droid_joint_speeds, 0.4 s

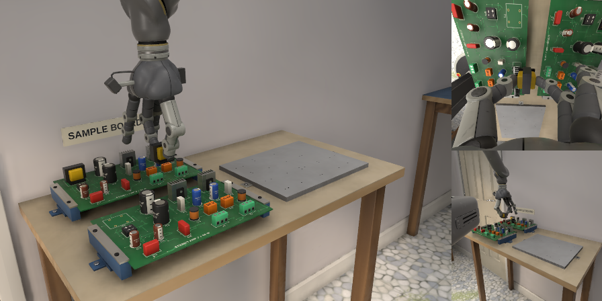R joints -4 48 -15 82 -2 60 9, 695 -68 138, -1 0 -100, 77 -64 0, 31, tips 0 -29 176, 30 103 173, 0 26 178, -30 95 176. Torso joints 850. Base. Camera 395 658 404, 21 -92 -34, -98 -21 -2

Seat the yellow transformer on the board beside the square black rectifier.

[-0.31, 0.37, 0.03, -0.47, -0.01, 0.12, 0.36, 0.89, 0.000, 0.000, 0.000, 0.000, -0.011, 0.002, 0.000, 0.000, 0.000, 0.000, 0.000, 0.000, 0.000, 0.000, 0.000, 0.000]
